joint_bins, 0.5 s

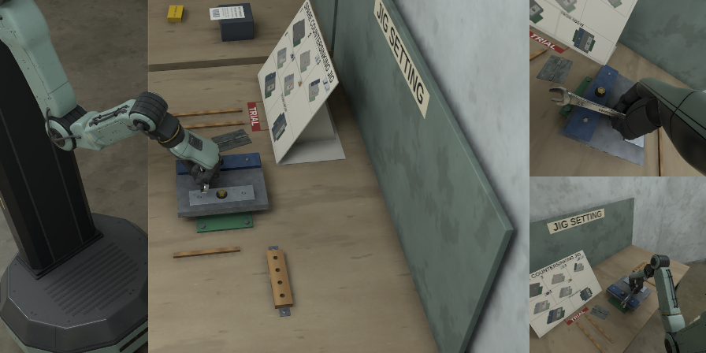R joints -11 9 119 20 -105 -23, 499 170 76, -17 -3 -99, 69 71 -14, 0, tips 21 55 145, 30 63 149, 7 60 147, -14 52 67. Torso joints 660. Base. Camera 1446 -551 1223, -50 51 -70, 71 70 0

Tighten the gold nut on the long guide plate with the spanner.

118 137 116 110 114 131 0 128 128 128 128 128 128 128 128 128 128 128 128 128 128 128 128
